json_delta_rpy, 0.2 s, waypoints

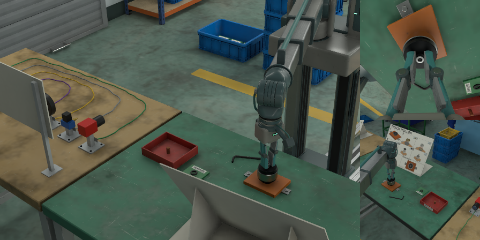R 809 294 82, 0 0 -100, 93 -37 0, 12. Base. Camera 1977 998 1077, -63 -56 -53, -64 76 -4

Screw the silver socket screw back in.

{"arm": {"position": {"x": -0.7, "y": 0.7, "z": 0.0}, "rotation": {"roll": 0.0, "pitch": 0.0, "yaw": -27.3}, "grip": 0.23}, "base": {"forward": -0.1, "left": 0.0, "turn_left": 0.0}}
